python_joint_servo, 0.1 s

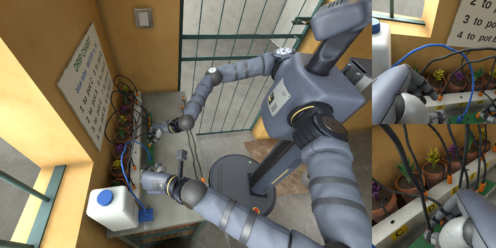R joints 71 -3 -95 69 20 -73 143, 647 133 67, 42 48 -77, 75 -66 0, 0, tips 15 37 124, 16 56 125, 7 44 74, -10 40 65, -21 39 59. L joints 98 82 -111 108 83 -19 68, 571 324 196, 27 -71 -65, -93 -36 0, 9, tips 15 -30 125, 15 -64 126, 6 -43 74, -10 -40 66, -22 -39 60. Torso joints 656. Base. Camera 445 585 751, 5 -66 -75, -99 -14 6
right.servo_j([1.242, -0.054, -1.659, 1.210, 0.357, -1.271, 2.504])
right.gripper.move(0.000)
right.move_thumb(0.015, 0.037, 0.124)
right.move_index(0.016, 0.056, 0.125)
right.move_middle(0.007, 0.044, 0.074)
right.move_ring(-0.010, 0.040, 0.065)
right.move_little(-0.021, 0.039, 0.059)
left.servo_j([1.713, 1.426, -1.930, 1.880, 1.447, -0.333, 1.187])
left.gripper.move(0.009)
left.move_thumb(0.015, -0.030, 0.125)
left.move_index(0.015, -0.064, 0.126)
left.move_middle(0.006, -0.043, 0.074)
left.move_ring(-0.010, -0.040, 0.066)
left.move_little(-0.022, -0.039, 0.060)
torso.move(0.656)
base.move(0.000, 0.000, 0.000)

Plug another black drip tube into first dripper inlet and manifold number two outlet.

right.servo_j([1.213, -0.055, -1.630, 1.195, 0.326, -1.267, 2.482])
right.move_thumb(0.016, 0.046, 0.122)
right.move_index(0.018, 0.046, 0.123)
right.move_middle(0.007, 0.044, 0.071)
right.move_ring(-0.010, 0.040, 0.063)
right.move_little(-0.020, 0.039, 0.056)
left.servo_j([1.713, 1.424, -1.930, 1.878, 1.449, -0.333, 1.185])
left.move_middle(0.006, -0.044, 0.074)
left.move_little(-0.021, -0.039, 0.060)
